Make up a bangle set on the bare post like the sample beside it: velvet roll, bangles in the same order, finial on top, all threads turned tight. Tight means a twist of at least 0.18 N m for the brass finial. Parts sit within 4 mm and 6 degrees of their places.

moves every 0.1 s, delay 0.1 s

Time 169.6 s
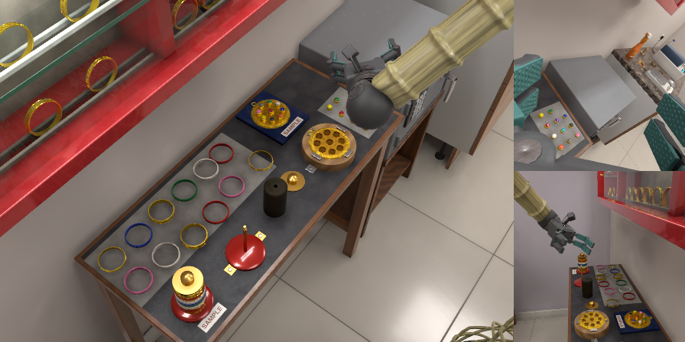C554 R559715484509532594596471501112e642617448

hold
B501500504
B503500515
B506500530
R497500499 B510500545
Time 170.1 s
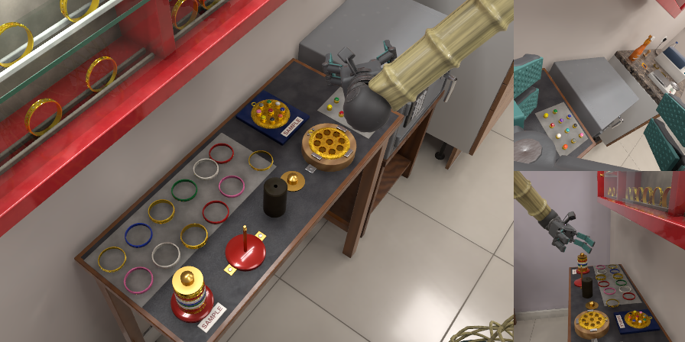C554 R554715481506532595596471504112e639617447

R497500498 B512501556
B513501564
B515501568
R500500499 B515501570
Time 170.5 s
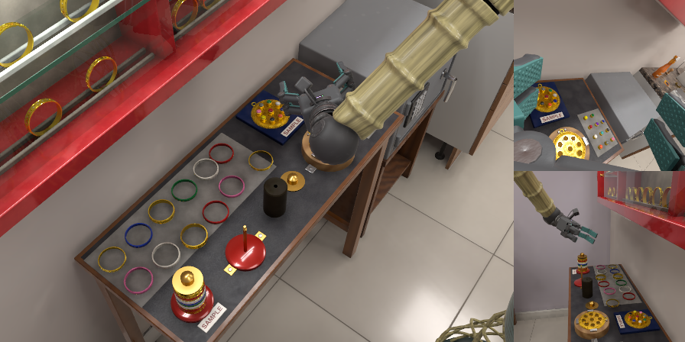C554 R527715460489532594593471521112e619617443

B515501568
B514501562
B512501554
B509501543
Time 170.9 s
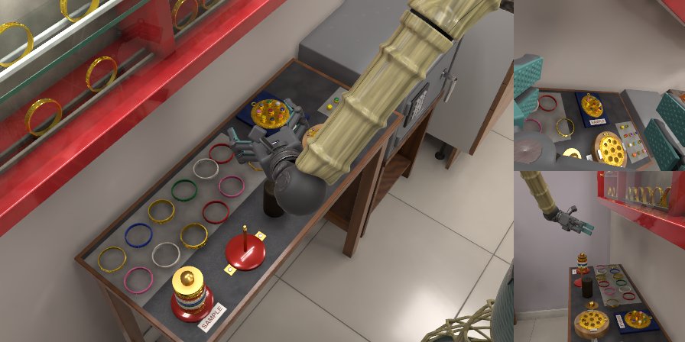C554 R502716431470532590587470539112e595617432

R501499501 B506500529
R502499502 B503500514
R502499503
hold
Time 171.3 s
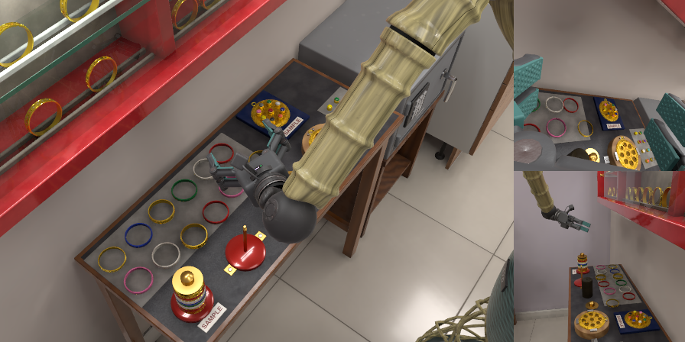C554 R494715420464532588584470545112e585617426

hold
hold
R502505502499498499474
R505510505497495499500
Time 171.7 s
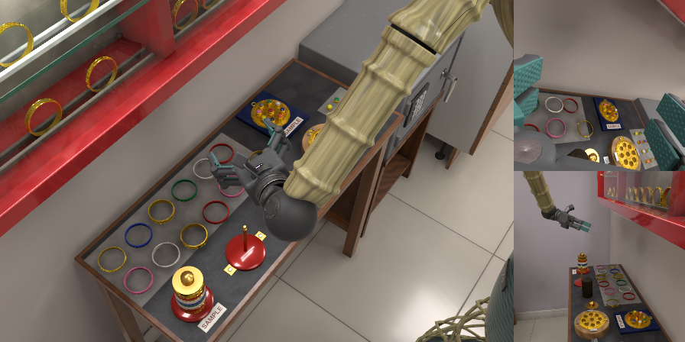C554 R495716420463532587584471546112e585617427

R508518509494492498500
R510525512492489497500
R511529514491487496500
R512531515491486496500
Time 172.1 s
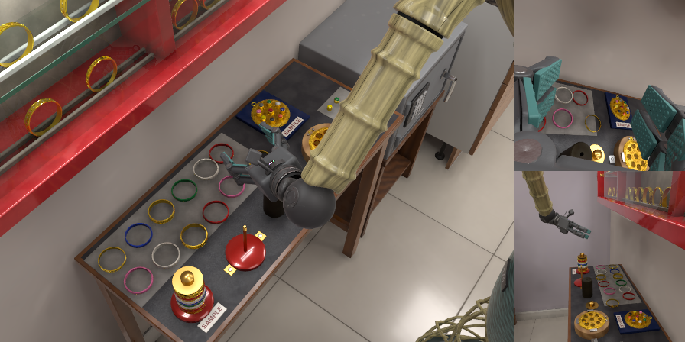C554 R498725425453541578575472560086e588617437

R513532515490486496500
R513532514490486495500
R513532514490486495500
R513531513490486496500
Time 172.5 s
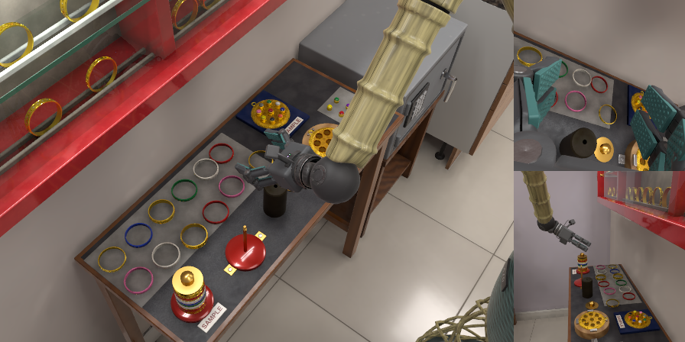C554 R504739431441555560558478578086e593620457

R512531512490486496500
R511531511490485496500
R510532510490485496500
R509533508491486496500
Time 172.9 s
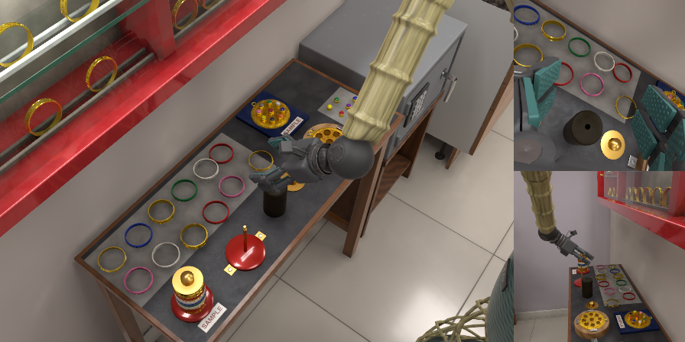C554 R509753436434566537538487591086e600629479

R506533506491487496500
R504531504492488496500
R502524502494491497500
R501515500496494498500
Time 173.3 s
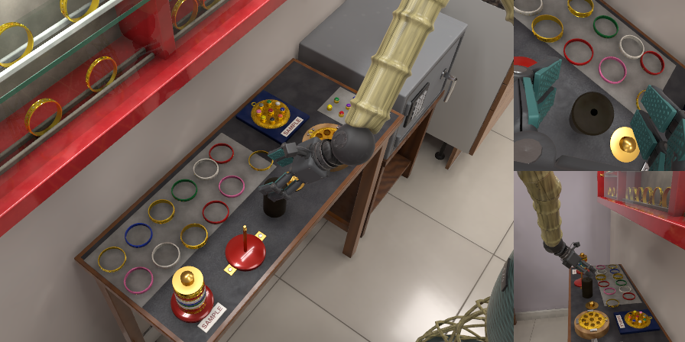C554 R511767439434573516520497598086e605641496

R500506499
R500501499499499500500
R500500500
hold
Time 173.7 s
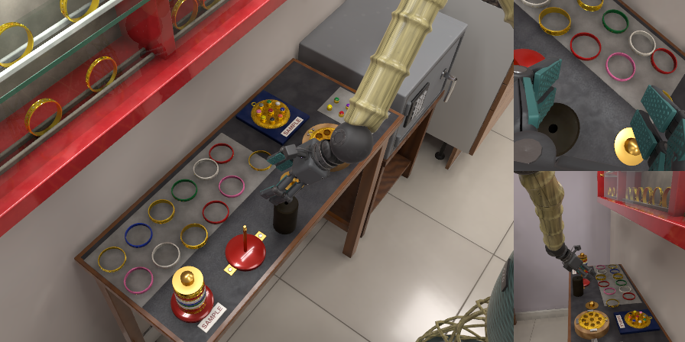C554 R512769439434574511516500599086e606645500

R500499499
R501495496
R504492493
R510496483e495493491
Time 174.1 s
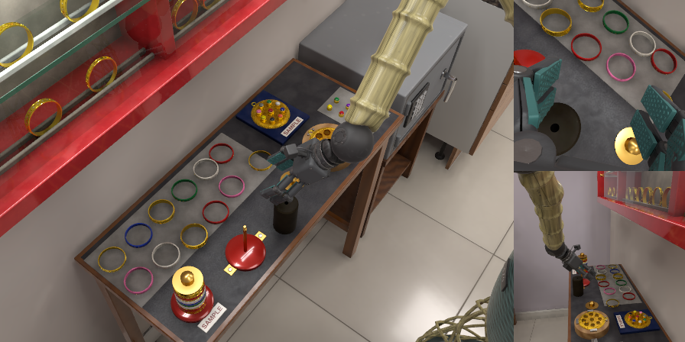C554 R512768438434574511516500599086e607644500

R514504474
R511515477
R507525487
R503529495
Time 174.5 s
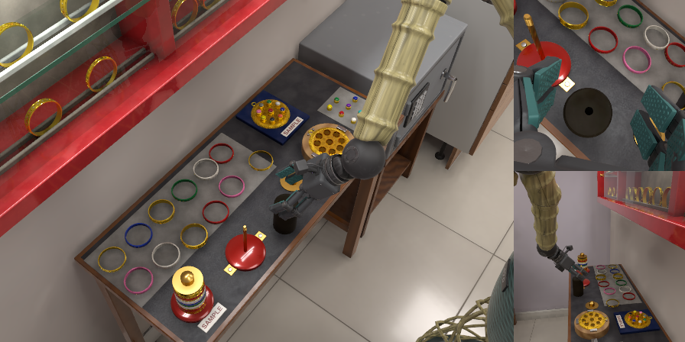C554 R517772429434574511516500599086e602645497

R501529499
R500523499
R500516499
R501509500
